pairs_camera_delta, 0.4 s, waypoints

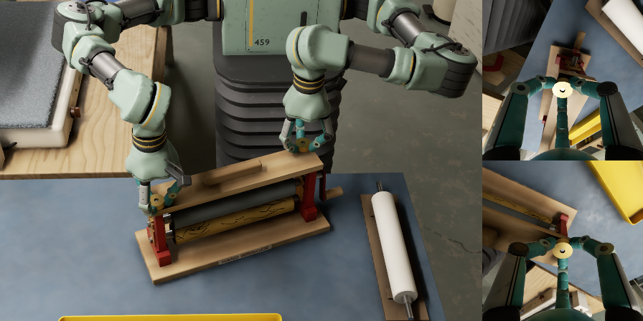R -160 77 1311, -1 73 68, -97 17 -19, 24, tips 0 -19 146, 17 10 146, -17 10 145. L 128 -36 1434, -1 73 68, 92 28 -29, 24, tips 0 19 145, 17 -10 145, -17 -11 146. Base. Camera 1148, 1 -73 -68

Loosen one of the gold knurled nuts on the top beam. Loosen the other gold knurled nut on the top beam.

R: position x=-1 y=-1 z=-1 rotation rx=+0.3 ry=-35.6 rz=-33.5 grip=-15 thumb thumb_x=+0 thumb_y=+12 thumb_z=-6 index index_x=-14 index_y=-10 index_z=-8 middle middle_x=+14 middle_y=-9 middle_z=-8 | L: position x=+0 y=-1 z=-2 rotation rx=+0.4 ry=-36.4 rz=-34.4 grip=-15 thumb thumb_x=+0 thumb_y=-12 thumb_z=-5 index index_x=-14 index_y=+9 index_z=-8 middle middle_x=+13 middle_y=+10 middle_z=-8 | base forward=+0 left=+0 turn_left=+0.0
